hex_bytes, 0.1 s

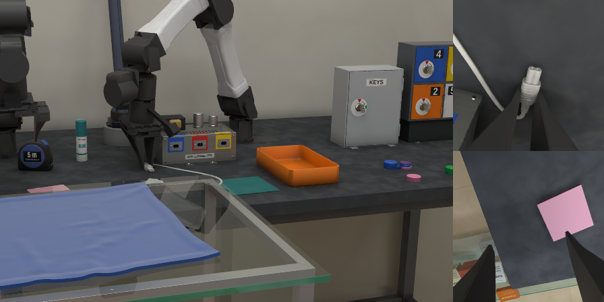R -403 342 1421, 0 100 9, 95 -3 30, 75. L -170 450 1638, -7 99 15, -89 1 -47, 16. Camera 1263, 1 25 97, 100 -2 0

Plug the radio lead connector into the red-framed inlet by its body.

8008008008008008000007F67F87BE7E1803789EC2
